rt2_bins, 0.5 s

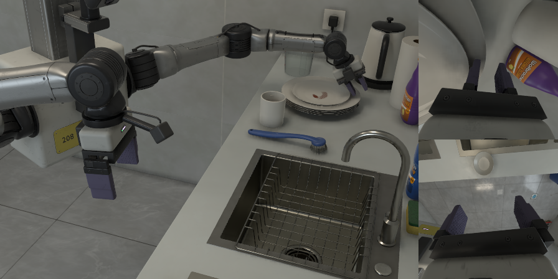R 571 -260 1124, 8 3 -100, 50 -87 1, 94. L 459 837 872, 48 29 -83, 71 43 56, 31. Base. Camera 1159 -672 1616, -58 63 -52, 73 68 1

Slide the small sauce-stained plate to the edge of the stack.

0 128 128 128 128 128 128 0 128 128 121 128 128 128 170 128 128 128
